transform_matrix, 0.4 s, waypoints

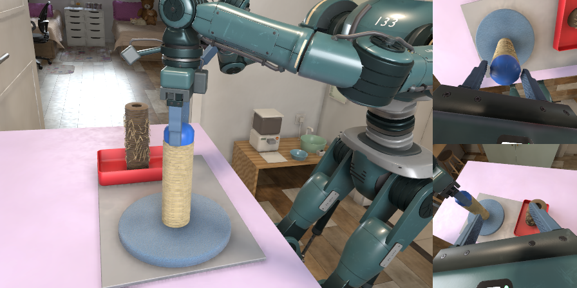R 541 -74 311, 69 36 -63, 46 -89 -1, 90. L 592 125 226, 0 0 -100, -40 -91 0, 66. Base. Camera 734 688 466, -33 -85 -41, -94 33 8
right matrix: 0.558 0.459 0.692 0.541 0.284 -0.888 0.361 -0.074 0.780 -0.005 -0.626 0.311; gripper: 0.090
left matrix: 0.915 -0.404 -0.003 0.592 -0.404 -0.915 0.002 0.125 -0.004 -0.001 -1.000 0.226; gripper: 0.066
base: 0.000 0.000 0.000

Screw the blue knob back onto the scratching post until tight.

right matrix: 0.558 0.471 0.683 0.541 0.293 -0.882 0.369 -0.074 0.776 -0.005 -0.630 0.311
left matrix: 0.910 0.414 -0.006 0.591 0.414 -0.910 0.005 0.124 -0.003 -0.007 -1.000 0.225; gripper: 0.065
